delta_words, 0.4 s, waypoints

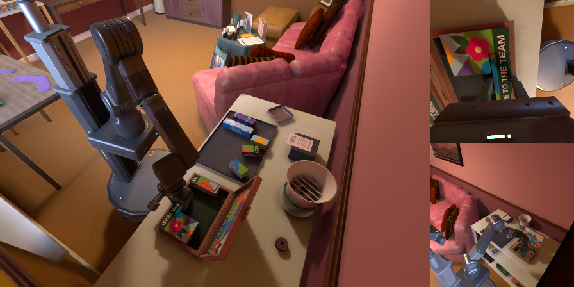R -137 717 328, 0 100 0, -87 0 49, 41. Base. Camera 768, 0 76 65, 100 0 0

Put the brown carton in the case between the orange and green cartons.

R right 1 up 11 tipaway 0 B500500500
